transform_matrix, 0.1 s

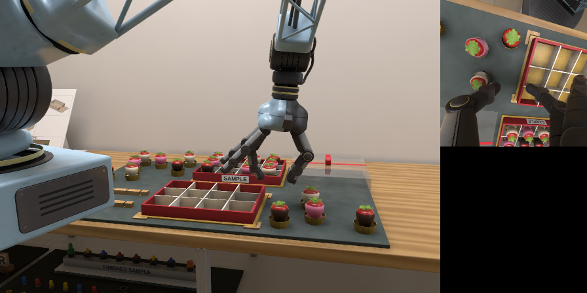R 602 -184 99, -4 9 -100, -47 88 10, 51, tips 0 -39 176, 30 118 163, 0 36 178, -30 124 158. Camera -206 -567 353, 81 54 -21, 55 -83 -2
matrix: -0.883 -0.468 -0.042 0.602 -0.470 0.878 0.089 -0.184 -0.005 0.098 -0.995 0.099; gripper: 0.051; thumb: 0.000 -0.039 0.176; index: 0.030 0.118 0.163; middle: 0.000 0.036 0.178; ring: -0.030 0.124 0.158

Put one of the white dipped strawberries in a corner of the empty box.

matrix: -0.848 -0.530 -0.025 0.633 -0.531 0.846 0.048 -0.227 -0.004 0.054 -0.999 0.096; gripper: 0.055; thumb: 0.000 -0.041 0.176; index: 0.030 0.123 0.159; middle: 0.000 0.037 0.178
